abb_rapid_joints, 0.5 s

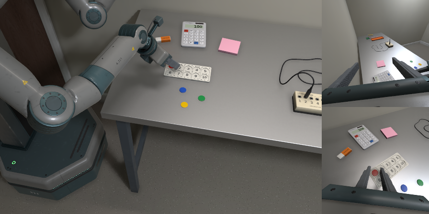R joints 57 20 -80 96 41 -57 -150, 653 78 825, 41 46 -79, 75 -66 0, 36. L joints 31 -8 36 130 25 -104 146, 653 326 1056, 88 -24 -42, -24 -97 5, 128. Torso joints 747. Camera 768 -726 1619, -12 59 -80, 98 19 0
T_ROB_R: MoveAbsJ [56.8,20.0,-79.8,96.3,41.0,-56.9,-150.1], vmax, fine, tool0;
T_ROB_R: g_MoveTo 36.0;
T_ROB_L: MoveAbsJ [30.8,-8.1,35.7,129.6,25.2,-104.4,146.1], vmax, fine, tool0;
T_ROB_L: g_MoveTo 128.0;
Set_torso [747.0];

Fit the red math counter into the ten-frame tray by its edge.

T_ROB_R: MoveAbsJ [60.6,22.9,-78.3,104.3,43.7,-62.4,-147.4], vmax, fine, tool0;
T_ROB_R: g_MoveTo 61.8;
